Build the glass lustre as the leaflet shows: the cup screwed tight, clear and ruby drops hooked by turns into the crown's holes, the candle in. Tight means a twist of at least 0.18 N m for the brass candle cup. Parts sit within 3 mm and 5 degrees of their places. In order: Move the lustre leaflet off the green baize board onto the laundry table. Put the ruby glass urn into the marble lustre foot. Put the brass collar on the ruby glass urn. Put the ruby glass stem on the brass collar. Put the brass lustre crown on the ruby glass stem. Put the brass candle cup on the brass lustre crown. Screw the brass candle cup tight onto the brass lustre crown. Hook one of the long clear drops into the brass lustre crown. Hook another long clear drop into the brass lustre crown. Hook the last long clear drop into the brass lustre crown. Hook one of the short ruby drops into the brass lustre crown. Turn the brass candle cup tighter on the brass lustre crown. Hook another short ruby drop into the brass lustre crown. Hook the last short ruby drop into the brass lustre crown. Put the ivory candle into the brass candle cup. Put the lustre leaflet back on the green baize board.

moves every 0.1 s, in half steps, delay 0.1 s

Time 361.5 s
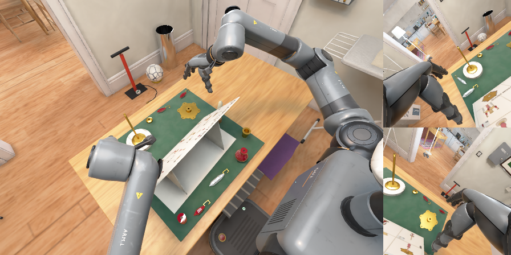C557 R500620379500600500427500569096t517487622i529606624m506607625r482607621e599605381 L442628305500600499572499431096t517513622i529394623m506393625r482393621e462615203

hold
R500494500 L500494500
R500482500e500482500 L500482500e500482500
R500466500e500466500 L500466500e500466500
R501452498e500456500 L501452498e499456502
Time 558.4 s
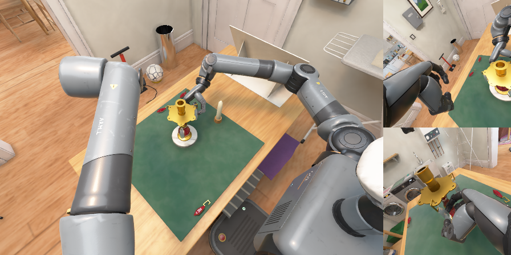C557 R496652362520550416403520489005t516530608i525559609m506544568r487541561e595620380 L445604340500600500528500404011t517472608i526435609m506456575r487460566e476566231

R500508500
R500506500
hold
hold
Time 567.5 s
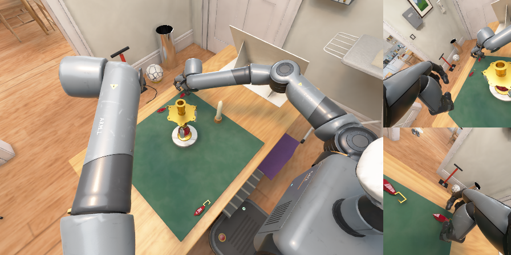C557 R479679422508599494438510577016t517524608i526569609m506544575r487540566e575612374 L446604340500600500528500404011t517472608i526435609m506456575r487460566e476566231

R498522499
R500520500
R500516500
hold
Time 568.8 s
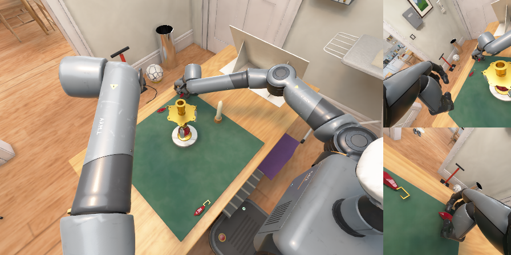C557 R478685422508599494437510577007t517529608i525561609m506544575r487540566e573615374 L445604340500600500528500404011t517472608i526435609m506456575r487460566e476566231

Rt501500499i500499499
R500502500t501502498i500497497m500500498r500500498
Rm500500497r500500497
Rt501504499i500496499m500500497
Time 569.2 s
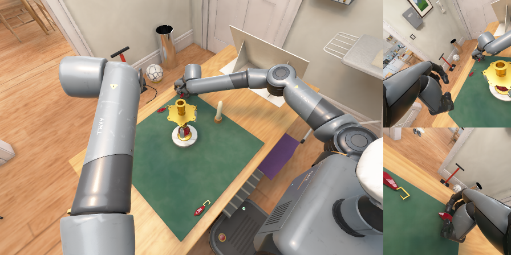C557 R478685422508599494437510577006t517529607i525559609m506544574r487540566e573615374 L445604340500600500528500404011t517472608i526435609m506456575r487460566e476566231

Rt500503499m500500497r500500497
Rm500500497r500500497
Rm500500497
Rm500500497r500500497
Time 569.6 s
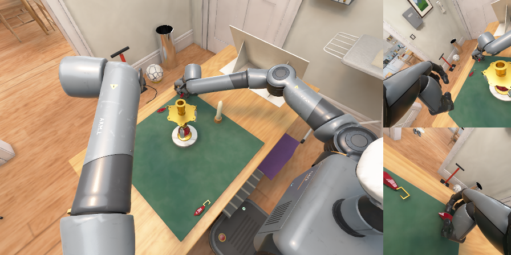C557 R478685422508599494437510577005t517530607i525558609m506544570r487540562e573615374 L445604340500600500528500404011t517472608i526435609m506456575r487460566e476566231

R502492501
R502478501i500496498m500500497r500501498
R500466500
R500464497
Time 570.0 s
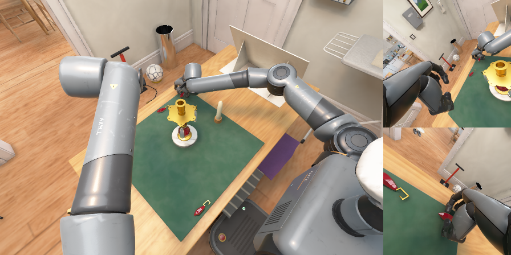C557 R478683422508599494437510577005t517530607i525558609m506544567r487541559e574615374 L445604341500600500528500404011t517472608i526435609m506456575r487460566e476566231

R500472500
R500486500
hold
R500500500
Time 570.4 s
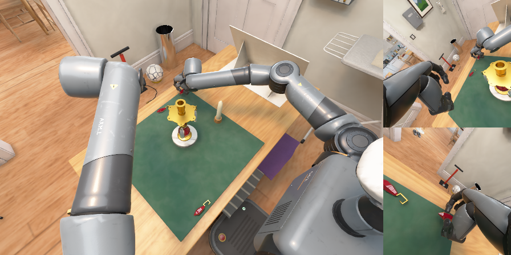C557 R478678422508599494437510577005t517530607i525558609m506544565r487541558e575612374 L446604340500600500528500404011t517472608i526435609m506456575r487460566e476566231

hold
hold
R507488490498504499500
R513474478498510496500
R523454460497518490500e516456502
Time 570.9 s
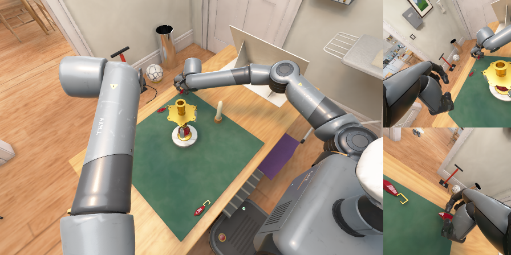C557 R479677421508599493438511578005t517530607i525558609m506544565r487541558e575611375 L445604341500600500528500404011t517472608i526435609m506456575r487460566e476566231

R534438446497526488500
R544420431496532485500
R553414422497534483500
R561412418497534483500e529438494
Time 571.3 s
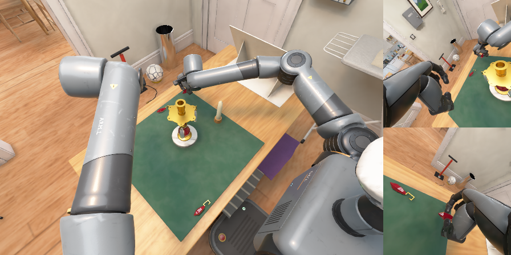C557 R486665410514598489454517587005t517530607i525558609m506544565r487541558e580601375 L445604340500600500528500404011t517472608i526435609m506456575r487460566e476566231

R565418416497534483500e531440490
R569426410499534487500e534446490
R571440403500530490500e540456492
R572462396500526493500e537464492
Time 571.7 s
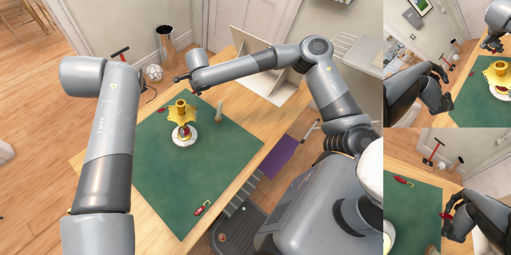C557 R500648392520597484479520596005t517530607i525558609m506544565r487541558e588589374 L445604341500600500528500404011t517472608i526435609m506456575r487460566e476566231

R566486390502522497500
R552518385504516501500
R538544385504508505500
R521568387504504508500
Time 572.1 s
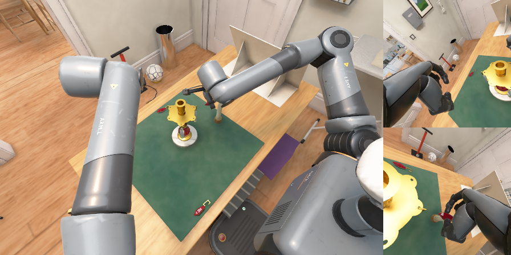C557 R514645368518597484495517598005t517530607i525558609m506544565r487541558e596583373 L446604340500600500528500404011t517472608i526435609m506456575r487460566e476566231

R511582392503500510500e462508498
R503590399502496511500
R497592404503496512500
R493588417502496511500
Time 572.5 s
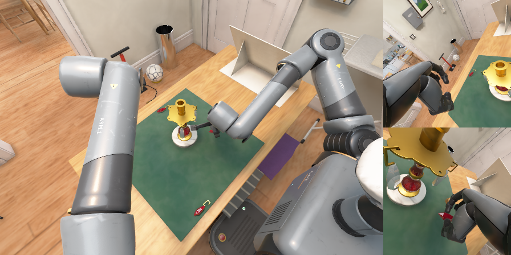C557 R517661345511599487494514599005t517530607i525558609m506544565r487541558e589585372 L445604340500600500528500404011t517472608i526435609m506456575r487460566e476566231

R492576433500496510500
R493556451501496508500
R496536468501496506500
R499516484
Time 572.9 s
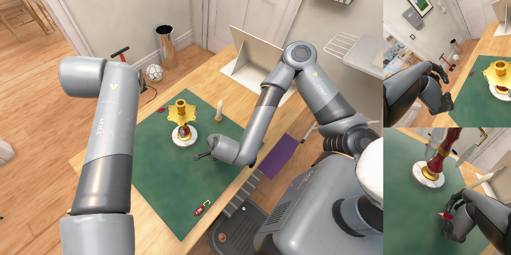C557 R515678331504599489490511599005t517530607i525558609m506544565r487541558e575593371 L445604340500600500528500404011t517472608i526435609m506456575r487460566e476566231

hold
hold
hold
hold
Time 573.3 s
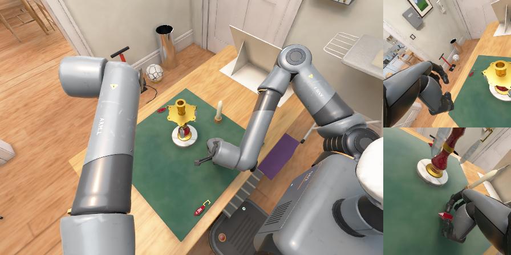C557 R515680329503599489489511599005t517530607i525558609m506544565r487541558e573595370 L446604340500600500528500404011t517472608i526435609m506456575r487460566e476566231

R500506500
R500514500
R500520500e492504497
R500520500
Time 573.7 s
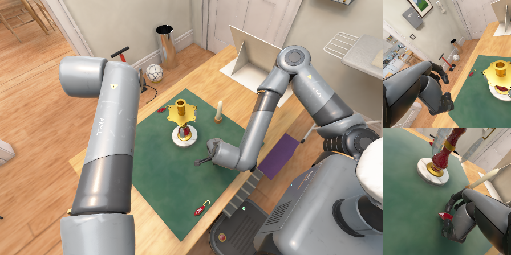C557 R515682329503599489489511599005t517530607i525558609m506544565r487541558e573595370 L446604340500600500528500404011t517472608i526435609m506456575r487460566e476566231

R500518500
R501516498t501502499i500497498r500501500
R501510498t500501500i500499500r500501500
Rt500499500i500501500r500499500
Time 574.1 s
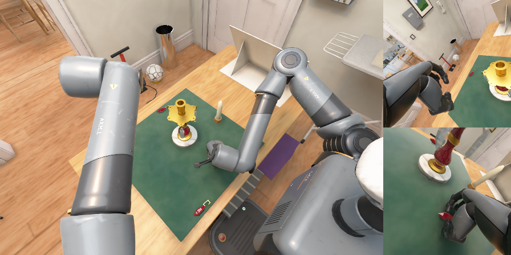C557 R515686328503599489489511599005t517530607i525558609m506544565r487542558e571597370 L445604340500600500528500404011t517472608i526435609m506456575r487460566e476566231

Rt500498500i500501500r500499500
Rt500498500i500502500
Rt500497500i500502500
Rt500495500i500507500m500500502r500500501
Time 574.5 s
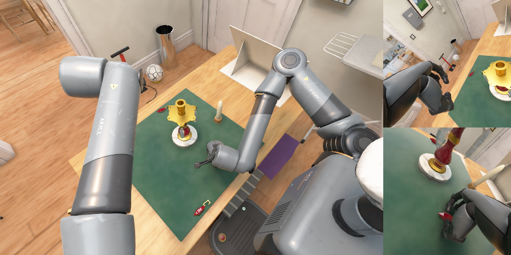C557 R515686328503599489489511599008t516528607i525560609m506544565r487541558e571597370 L445604340500600500528500404011t517472608i526435609m506456575r487460566e476566231

Rt501495500i501508499m500500505r500499504
Rt501498500m500500506r500499506
Ri500503500m500500506r500500506
Rm500500504r500500504
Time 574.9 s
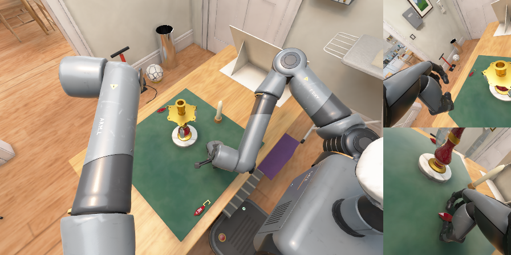C557 R515686328503599489489511599017t517523607i526568609m506544571r487540563e571597370 L445604340500600500528500404011t517472608i526435609m506456575r487460566e476566231

Rm500500503
Rr500500501
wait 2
Le491510499
Le478526497
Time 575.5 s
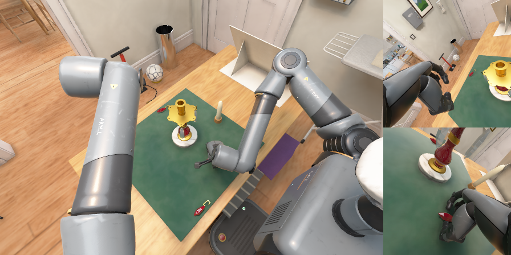C557 R515686328503599489489511599016t517523607i526569609m506544574r487540566e571597370 L445604340500600500528500404011t517472608i526435609m506456575r487460566e476566231

Le471538496
Le470542498
Le470544501
L501500498e473544503
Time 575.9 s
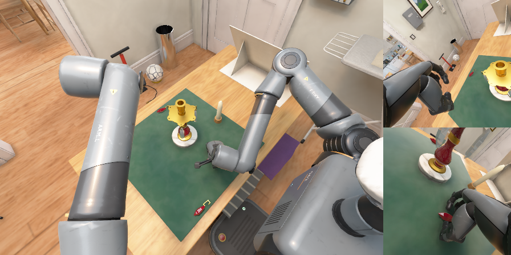C557 R515686328503599489489511599016t517523607i526569609m506544574r487540566e571597370 L446604341500600500528500404011t517472608i526435609m506456575r487460566e471573230

Le475546507
Le476546510
Le478546514
L500502500e480548515
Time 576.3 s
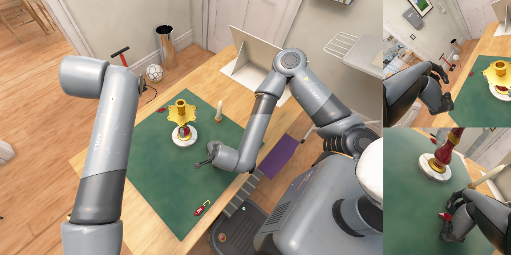C557 R515686328503599489489511599016t517523607i526569609m506544574r487540566e571597370 L446603340500600500528500404011t517472608i526435609m506456575r487460566e465583232

Le480552518
Le483550520
Le486550527
L500502500e490544525
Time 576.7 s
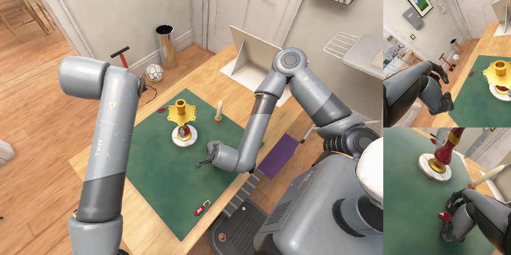C557 R515686328503599489489511599016t517523607i526569609m506544574r487540566e571597370 L446604340500600501528501404011t517472608i526435609m506456575r487460566e461593235

Le495524514
L500500500
hold
hold
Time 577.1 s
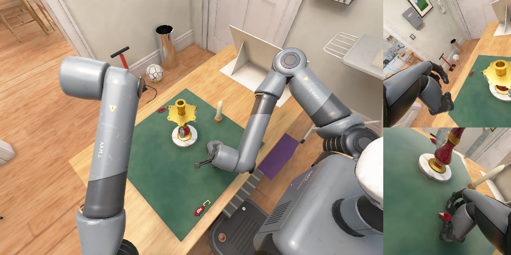C557 R515686328503599489489511599016t517523607i526569609m506544574r487540566e571597370 L446604340500600501528501404011t517472608i526435609m506456575r487460566e460600238

hold
R500484500
R500466503
R504446518498498496500
R509434539497496490500
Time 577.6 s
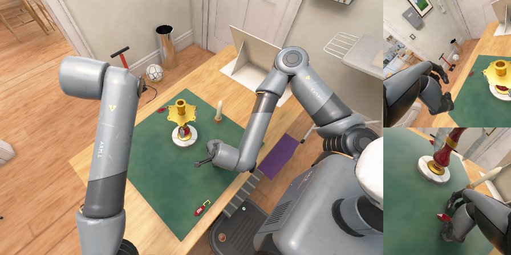C557 R515682329503599489489511599016t517523607i526569609m506544574r487540566e572595370 L445604341500600501528501404011t517472608i526435609m506456575r487460566e460599238

R515420565494494484500
R520414583492492480500e583454510
R518408589491490479500e580460505
R514402586491486479500 L503500500t500503500i500497500
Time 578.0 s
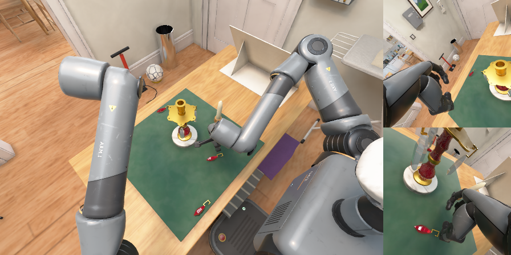C557 R518666341514598486486516598016t517523607i526569609m506544574r487540566e587587373 L446604341500600501528501404011t517472608i526435609m506456575r487460566e460599238

R508396582490482480500 L514502505494498501500t500504500i500496500
R501394577489478485500 L530504514490498503500
R498392575490472490500 L556506525485496504500
R497392574490468497500 L581510531481494506500
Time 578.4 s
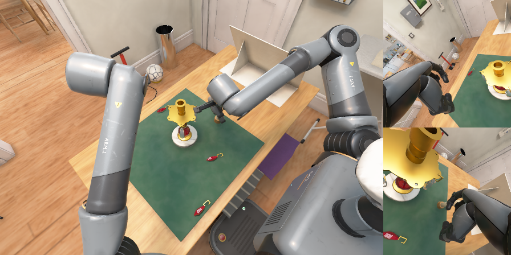C557 R520643359529594481477526594016t517523607i526569609m506544574r487540566e600582373 L448604342499600497529498404016t517476608i526432609m506456575r487460566e460598240

R497392576491460506500e539486493 L605514528477494511500
R504398581495454514500 L620520522475494514500
R513406588499452522500 L627528512478492517500
R524420593500452527500 L626538502483492517500
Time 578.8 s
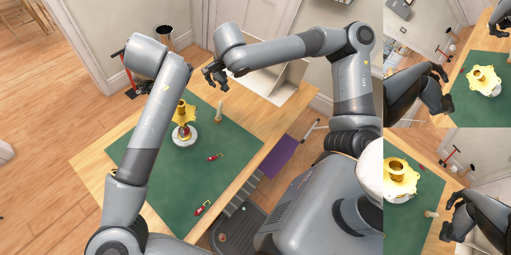C557 R520620376531594484450530581016t517523607i526569609m506544574r487540566e609580372 L469607346492598481534485407016t517476608i526431609m506456575r487460566e464594252

R531438591503458527500 L621548493486494520500e523484541
R532456582505466523500 L614556485489494519500e526468529
R526470560506474519500 L603570476493494520500e527462521
R517480539503484512500 L592584467496496519500e525468520
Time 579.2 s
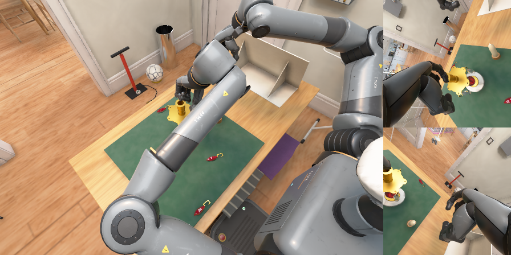C557 R525606395516598493423517562016t517523607i526569609m506544574r487540566e622583371 L495617345479593470542481411016t517476608i526431609m506456575r487460566e469590261

R507490517503492507500 L576596466499498519500e517490524
L559606466501498516500e512512528
L542616466502498514500
L528620468503498512500
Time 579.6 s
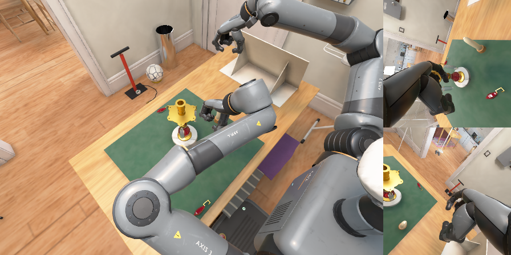C557 R528604401510599496417511555016t517523607i526569609m506544574r487540566e626584370 L511638337466589469546487412016t517476608i526431609m506456575r487460566e473587266

L514620470505500511500
L504620471506500509500e496544519
L496610475505500506500e497542515
L492594480505500506500e496538512
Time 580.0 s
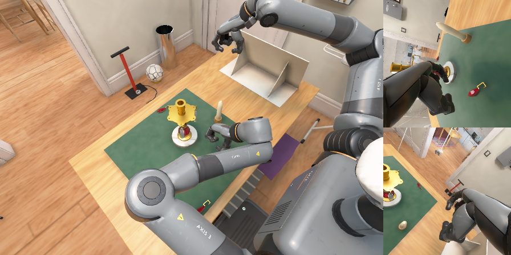C557 R527604401510599496417511555016t517523607i526569609m506544574r487540566e626584370 L515663331459587472548494412017t517476608i526431609m506456575r487460566e473596271

R500500500 L492566487
L496542492503500502500
L498522496
hold
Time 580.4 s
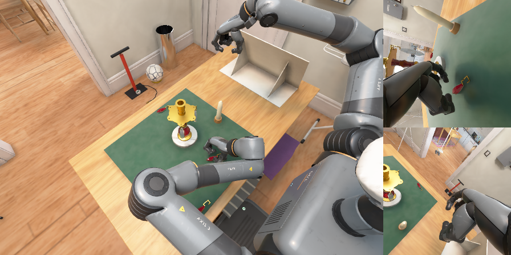C557 R527604401510599496418511556016t517523607i526569609m506544574r487540566e626584370 L513679328456586474548498412017t517476608i526431609m506456575r487460566e473603273

hold
hold
hold
L497508500500502500500
L494518501
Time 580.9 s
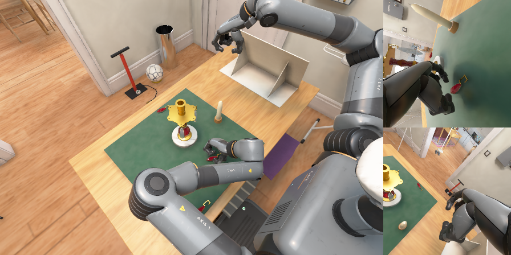C557 R527604401510599496418511556016t517523607i526569609m506544574r487540566e626584370 L513680328456586475548499412017t517476608i526431609m506456575r487460566e473603273

L494522501
L497520498
L500516500
L500516500
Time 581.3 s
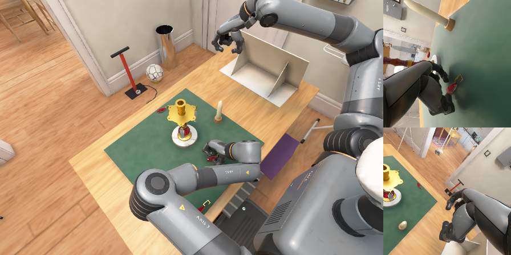C557 R527604401510599496418511556016t517523607i526569609m506544574r487540566e626584370 L512684328456586475547498412017t517476608i526431609m506456575r487460566e473605274

hold
hold
Lt501497500i500502500
Lt500495500i499505500
hold
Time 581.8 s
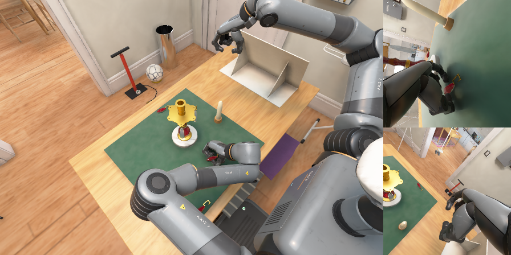C557 R527604401510599496418511556016t517523607i526569609m506544574r487540566e626584370 L512685328456586475547499412015t517475608i526432609m506456575r487460566e473606274

Li500504501
L501502498t500498500i499504501
Li499505500
Lt500498500i499505500
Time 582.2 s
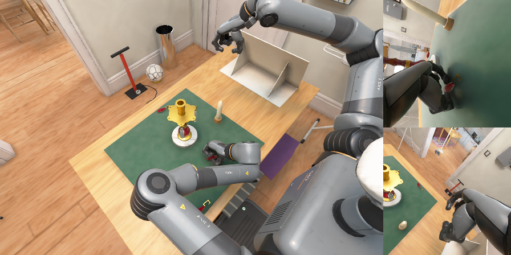C557 R527604401510599496418511556016t517523607i526569609m506544574r487540566e626584370 L512685328456586475547499412008t517471608i525438609m506456575r487460566e473606274

Lt500497500i499505500
Lt501500499i500501499m500500499
Lt501498498i500503498m500500497r500500498
Lr500500497
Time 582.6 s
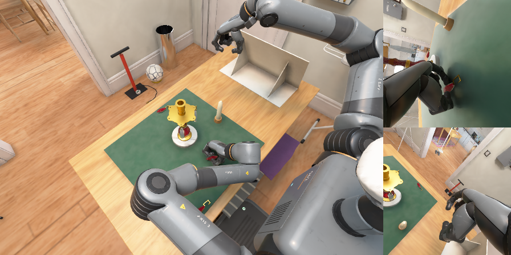C557 R527604401510599496418511556016t517523607i526569609m506544574r487540566e626584370 L512685328456586475547499412006t517470608i525440609m506456575r487460566e473606274

Lt501496499i500504499m500500497
Lm500500497r500500497
Lm500500497r500500497
Lm500500497
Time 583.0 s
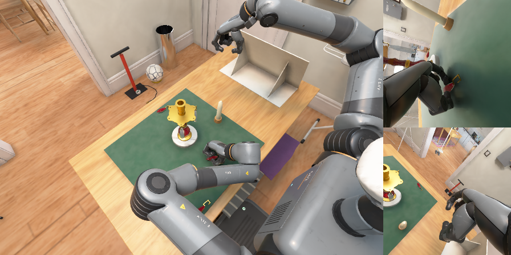C557 R527604401510599496418511556016t517523607i526569609m506544574r487540566e626584370 L512686328456586475547499412005t517470607i525441609m506456570r487460562e473606274

L500500500m500500497r500500497
L500488500
L500474500m500500497r500499498
L501464498t500497499i500502499m500500498
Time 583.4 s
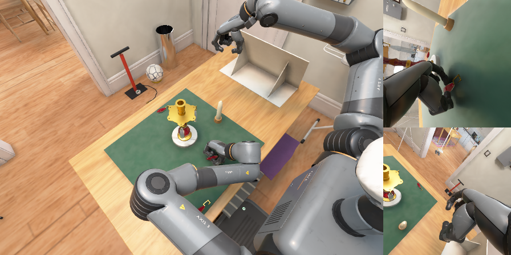C557 R527604401510599496418511556016t517523607i526569609m506544574r487540566e626584370 L512684328456586475547498412005t517470608i525441609m506456567r487460559e473606274

L501466498t500498499m500500501r500499501e499474492
L498478499e501482496
Lr500500502
Lm500500501
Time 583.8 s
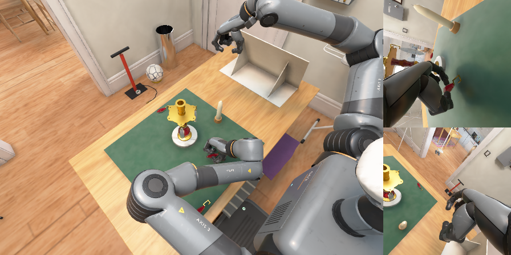C557 R527603401510599496417511555016t517523607i526569609m506544574r487540566e626584370 L512678328456586475547498412006t517470608i525441609m506456567r487458560e473602272

hold
hold
L506484495501498496500
L514464490499496487500
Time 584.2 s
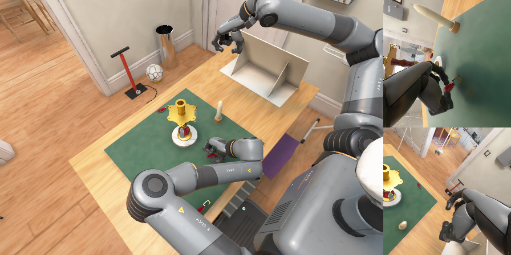C557 R527604401510599496418511556016t517523607i526569609m506544574r487540566e626584370 L512678328456586475547498412006t517470608i525441609m506456568r487459561e473602272

L521438481499492477500
L523418472499486467500
L499410460502476452500
L466418454507464439500t501497499e445490357
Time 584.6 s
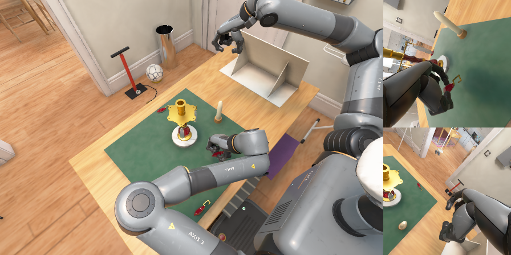C557 R527604401510599496418511556016t517523607i526569609m506544574r487540566e626584371 L517664323476593472553488416006t517470608i525441609m506456568r487459561e469599265

L420454460516456436500t501496499i500503499
L385494472526454440500i500504499m500500499r500500499
L367522491533452447500i500504498
L362532507539452456500t501496499m500500498r500499498
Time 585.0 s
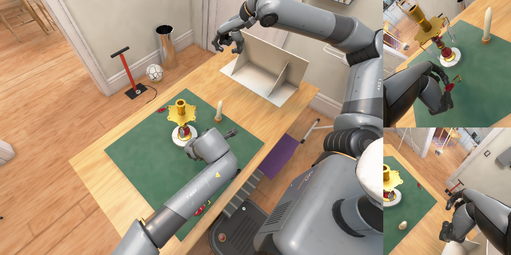C557 R527604401510599496417511555016t517523607i526569609m506544574r487540566e626584371 L500657317528595487568471432005t517470608i525441609m506456568r487459560e459602230

L368530526546452464500
L378522543552450466500
L399502563558450470500m500500499e508530469
L421482579560452474500
